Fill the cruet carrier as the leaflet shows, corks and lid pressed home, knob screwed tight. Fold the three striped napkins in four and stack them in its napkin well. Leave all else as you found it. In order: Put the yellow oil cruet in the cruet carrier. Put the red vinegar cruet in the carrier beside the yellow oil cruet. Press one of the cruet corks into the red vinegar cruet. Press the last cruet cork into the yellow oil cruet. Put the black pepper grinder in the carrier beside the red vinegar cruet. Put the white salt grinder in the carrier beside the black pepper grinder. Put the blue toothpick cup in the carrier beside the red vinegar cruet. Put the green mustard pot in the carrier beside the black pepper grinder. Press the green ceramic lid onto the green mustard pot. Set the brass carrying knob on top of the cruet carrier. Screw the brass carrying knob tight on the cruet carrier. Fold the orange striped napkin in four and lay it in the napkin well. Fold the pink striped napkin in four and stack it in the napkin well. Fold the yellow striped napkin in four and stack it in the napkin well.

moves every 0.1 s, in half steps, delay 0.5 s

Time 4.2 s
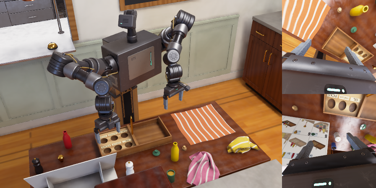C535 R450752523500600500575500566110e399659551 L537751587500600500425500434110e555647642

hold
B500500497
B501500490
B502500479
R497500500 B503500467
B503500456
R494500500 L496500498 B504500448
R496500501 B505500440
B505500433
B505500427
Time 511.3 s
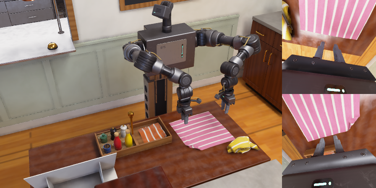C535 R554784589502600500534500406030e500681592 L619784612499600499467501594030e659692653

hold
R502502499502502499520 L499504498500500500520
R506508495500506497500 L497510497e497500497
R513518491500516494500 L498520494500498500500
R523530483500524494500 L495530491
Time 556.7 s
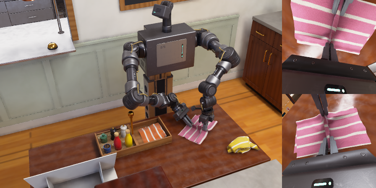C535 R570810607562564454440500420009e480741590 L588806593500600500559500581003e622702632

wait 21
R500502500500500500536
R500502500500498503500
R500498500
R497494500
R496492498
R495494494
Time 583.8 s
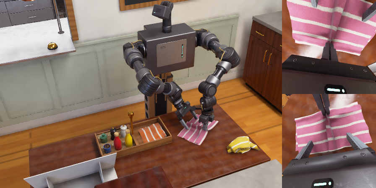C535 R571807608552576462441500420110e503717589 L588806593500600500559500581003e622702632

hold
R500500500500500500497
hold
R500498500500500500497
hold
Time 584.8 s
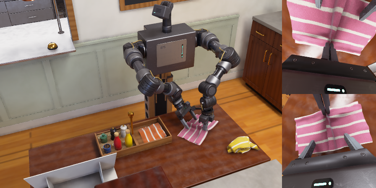C535 R571807608552576462441500420095e503717589 L588806593500600500559500581003e622702632

R500500500
R500500500500500500497
hold
R500500500500500500497
hold
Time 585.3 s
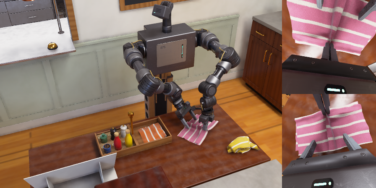C535 R571808608552576462441500420086e503717589 L588806593500600500559500581003e622702632

R500500500500500500497
hold
R500500500500500500497
hold
R500500500500500500497
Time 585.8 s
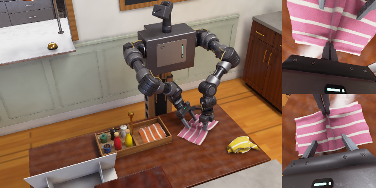C535 R571808608552576462441500420080e503717589 L588806593500600500559500581003e622702632

hold
R498500501500500500497
hold
R501500502500500500497
hold
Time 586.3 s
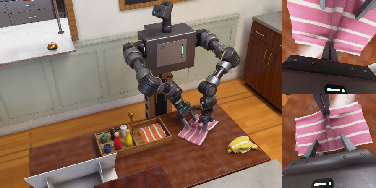C535 R571808608552576462441500420071e503717589 L588806593500600500559500581003e622702632

R500498500500500500497
hold
R500500500500500500497
hold
R500500500500500500497
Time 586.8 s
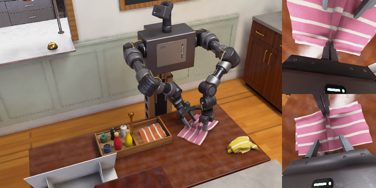C535 R571808608552576462440501420065e503717589 L588806593500600500559500581003e622702632

hold
R500498500500500500497
hold
R501500502499500498497
hold
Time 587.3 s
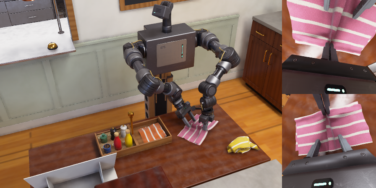C535 R571808608552576462440501420056e503717589 L588806593500600500559500581003e622702632

hold
hold
R498500501
R500502503
R501502504500500500497
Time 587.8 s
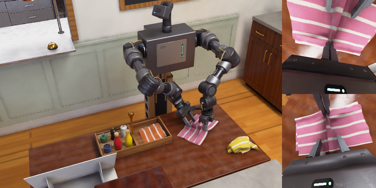C535 R571807608553576462441500420050e503717589 L588806593500600500559500581003e622702632

R503502503500500500497
hold
R500500500
hold
hold
R500502500
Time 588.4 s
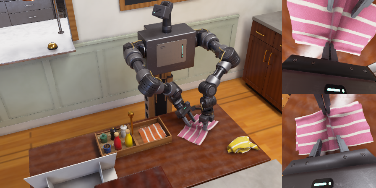C535 R571808609553576461440501420047e504718589 L588806593500600500559500581003e622702632

R500504500
R500508500
R500510500
R498510501
R498506501
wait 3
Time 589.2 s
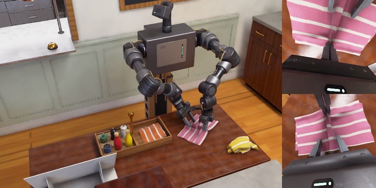C535 R571809609553576461440500420047e503719589 L588806593500600500559500581003e622702632

R500502500
R500504500
R500506500
R500506500
hold
R500506500
hold
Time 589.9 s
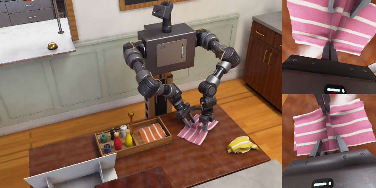C535 R571810609553576461440500420047e503720589 L588806593500600500559500581003e622702632

hold
R500506500501498502497
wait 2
R500504500501500502497
hold
R500506500501500502497
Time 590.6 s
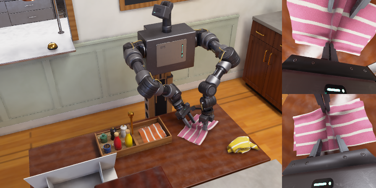C535 R571810609553575461440500420047e502721589 L588806593500600500559500581003e622702632

hold
R498504501500500500497
hold
R500504500501500502497
R500506500
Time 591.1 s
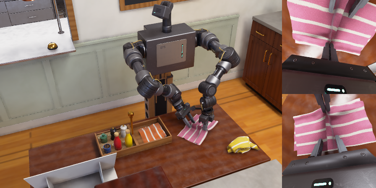C535 R571810609553576462441500419038e502720589 L588806593500600500559500581003e622702632

R500506500501500502497
hold
R500504500500500500497
hold
R500506500501500502497
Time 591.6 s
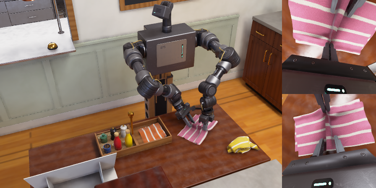C535 R571810609553576462441501419033e502720589 L588806593500600500559500581003e622702632

hold
R498506501500500503497
hold
R500504500500500500497
hold
